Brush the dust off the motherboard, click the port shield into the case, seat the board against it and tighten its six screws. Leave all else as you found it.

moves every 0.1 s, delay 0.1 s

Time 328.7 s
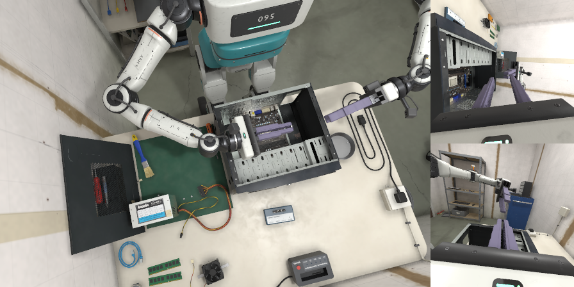C577 R560690312596514525525500403006e428676329 L590684318415538463473409468044e666657415

L519495505510494487500
L519495505510495487500
L519495506511495486500e499486499
L519495506511495486500e499486497
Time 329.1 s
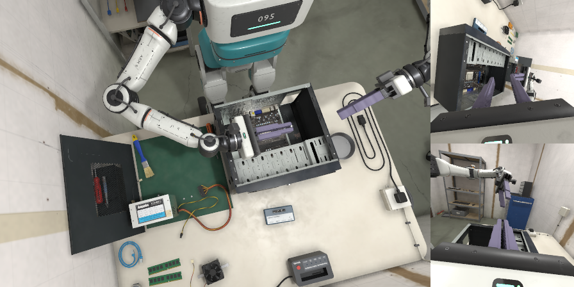C577 R560690312596514525525500403006e428676329 L597683320427558464460421454044e665651417

L519494506511495487500e498485493
L520495506511494487500e498487492
L520494506510494486500
L520494506510495486500
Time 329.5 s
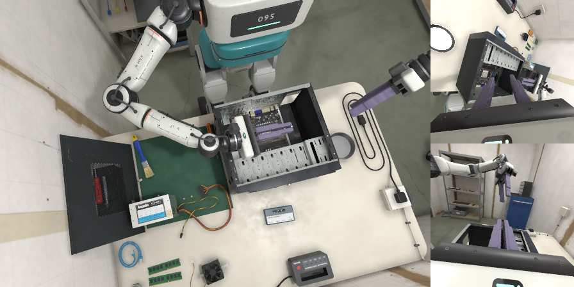C577 R560690312596514525525500403006e428676329 L606680323444576469451438438044e665646414

L516495505509496489500
L509497503505497494500
L503499502502499497500
L501500501
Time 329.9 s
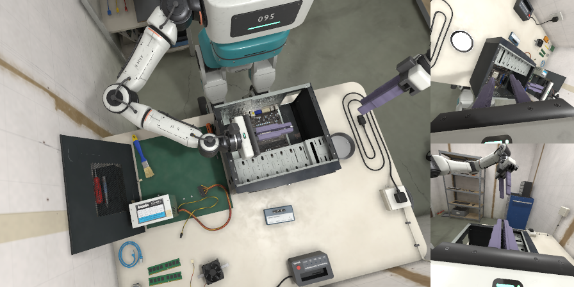C577 R560690312596514525525500403006e428676329 L611678324454585473448450431044e664642411

hold
hold
hold
Re498493499
Re500486496
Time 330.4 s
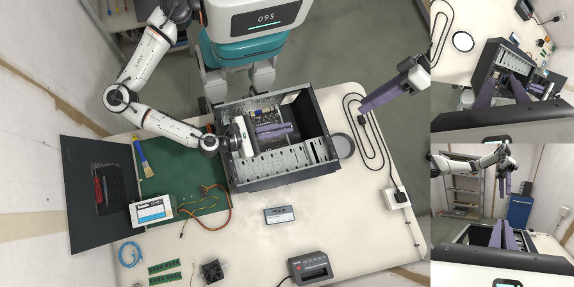C577 R560690312596514525525500403006e428675329 L611678324454585474447450431044e664642411

R500500500e499482496
Re500482496
Re500480496
Re501480496
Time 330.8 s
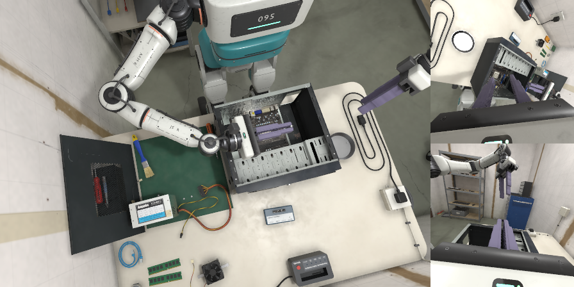C577 R559690312596514525525500403006e428667327 L611679324454585474447450431044e664642411

Re503483496
hold
Re501496499
hold
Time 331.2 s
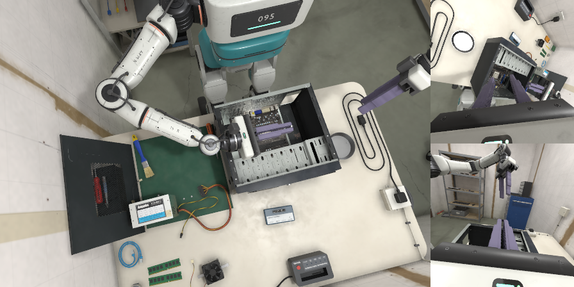C577 R560690312596514525525500403006e429662326 L611678324454585474447450431044e664642411

hold
hold
R501502497504506501500
R503503493509512503500
R504504492511514504500
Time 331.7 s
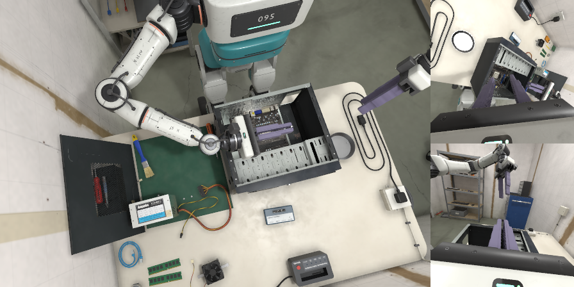C577 R560690311597514520519505402006e427662327 L611679324454585474447450431044e664642411

R504504493511515503500
R503504492510515503500
R503504492510514504500
R503504492511514504500
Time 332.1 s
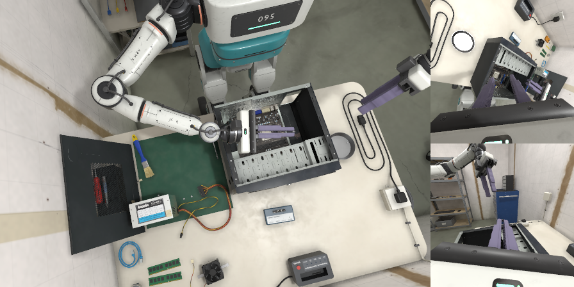C577 R562692307598518501497521402006e426661328 L611678324454585474447450431044e664642411

R503504493511514503500
R503505493511514503500
R503505493511514504500
R502505493510514504500
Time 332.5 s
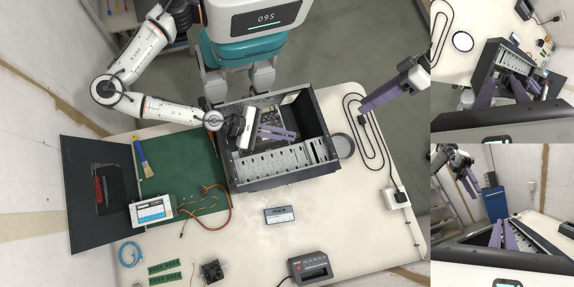C577 R563694304595525483475537411006e427659327 L611678324454585474447450431044e664642411

R502505493510514504500e507500495
R502505493511514504500e511499493
R502506494511514504500
R502506495510514503500
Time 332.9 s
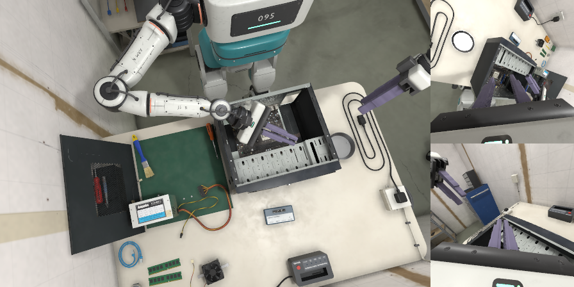C577 R564696301588535468454548425006e431658324 L611679324454585474447450431044e664643411

R502505496510515503500
R502506497510515503500
R503507499510514502500
R504507501511514502500
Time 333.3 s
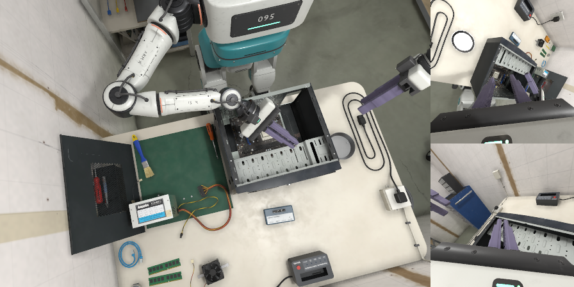C577 R565699300578544456438556445006e439659320 L611678324454585474447450431044e664642411

R504508503511515502500
R504508504510515501500
R504509506509515501500
R504508507509516501500
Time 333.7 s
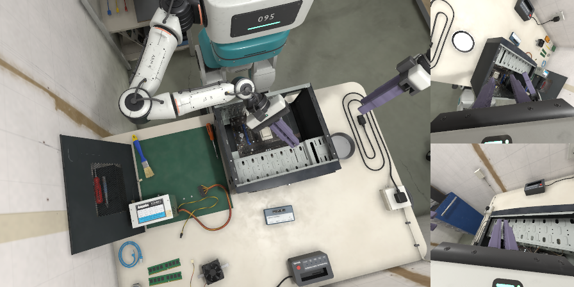C577 R566702301566554448427561470006e451661316 L611678324454585474447450431044e664642411

R505509508510516501500
R505509508510515500500
R504509509509515500500
R504509509509515501500
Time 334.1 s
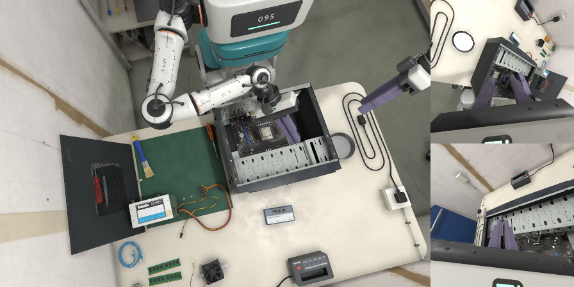C577 R568706305553562442423563498006e466663314 L611678324454585474447450431044e664642411

R505509509509514501500
R503505506506509500500
hold
hold
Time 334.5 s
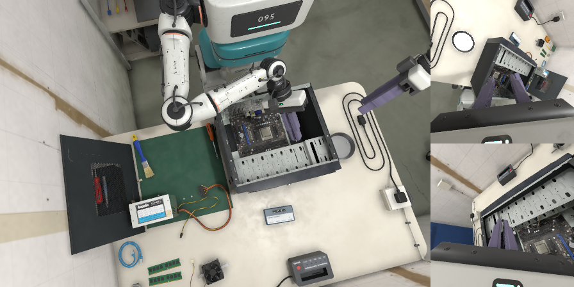C577 R570709308542569441423562517006e474665314 L611679324454585474447450431044e664642411

hold
R503504504504506500500
R504508508508513501500
R505509510510515501500
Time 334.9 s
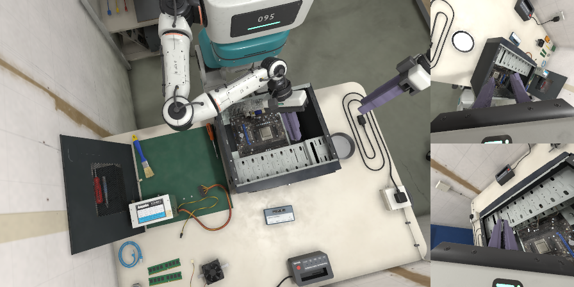C577 R570710309539571442425561525006e479666314 L611678324454585474447450431044e664642411

R505510511510515500500
R505509511509515500500
R505509512509515501500
R505509512510516501500e522504506
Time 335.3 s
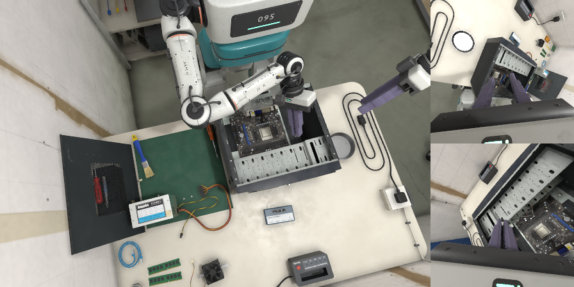C577 R572714314525580445433555550006e491669317 L611678324454585474447450431044e664642411

R505509511510516500500e521498506
R505509511510515500500e519492505
R505509512510514500500e518491505
R505508512509515500500e516492505
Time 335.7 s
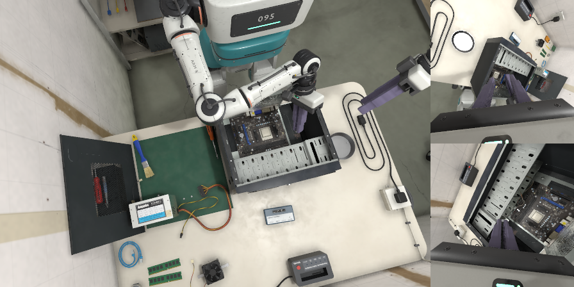C577 R575719319512588454447545572006e499667319 L611679324454585474447450431044e664642411

R505508512509515501500e517491506
R505508512510515501500e513493505
R506509512510515500500e512494505
R506514510509513500500e509495504
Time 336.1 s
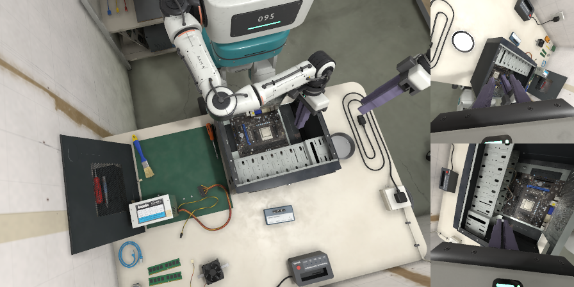C577 R577722324501594466466532588006e506664322 L611679324454585474447450431044e664642411

R505520508507511500500e506505504
R503532503504507500500e503516504
R501545498e498522503
R501551497501500499500e498527504
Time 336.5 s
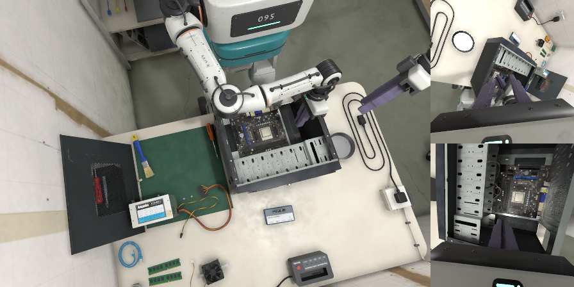C577 R579734326497597474479524595006e508669324 L611678324454585474447450431044e664642411

R501549496e498530506
R500533497
R500515499
R500505499
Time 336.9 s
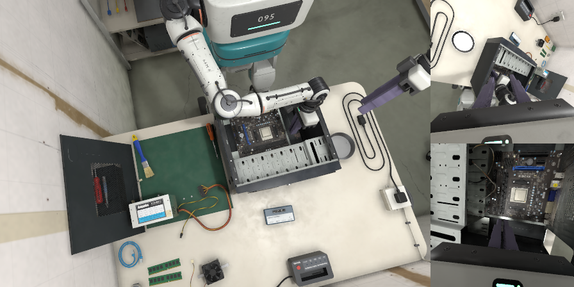C577 R579751325497597475479524595006e508678326 L611678324454585474447450431044e664642411

R500501500
hold
hold
hold
R500500500
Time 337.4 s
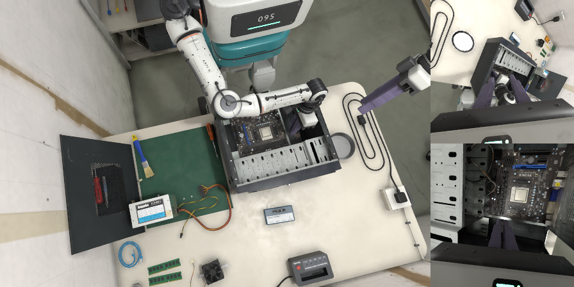C577 R579752325498597475479524595006e507678326 L611678324454585474447450431044e664642411

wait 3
R501511496
R501522491
R501524491
R502520493
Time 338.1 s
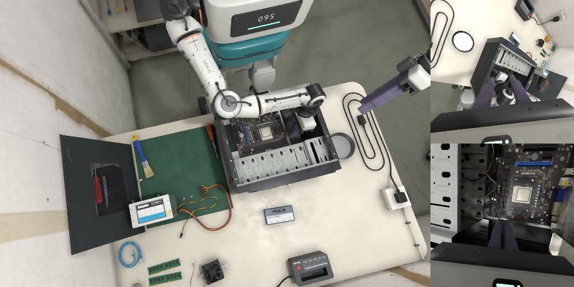C577 R579759322497597475479524595006e508682327 L611679324454585474447450431044e664642411

R501517495499500500500
R500515496
R501510497
R497509496
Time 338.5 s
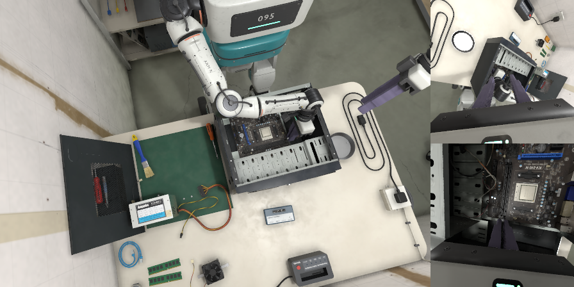C577 R581764321498597474478525594007e509684329 L611678325454585473447450431044e664642411

hold
hold
hold
hold
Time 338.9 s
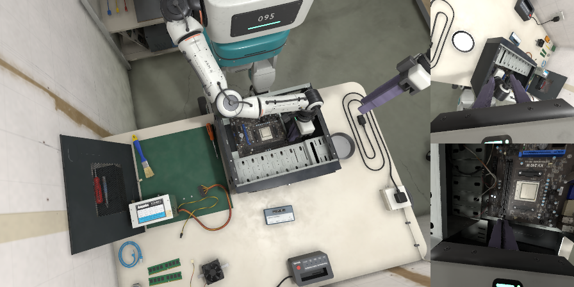C577 R581765321499597474478525594006e509684329 L611678324454585474447450431044e664642411

hold
hold
hold
R498501498
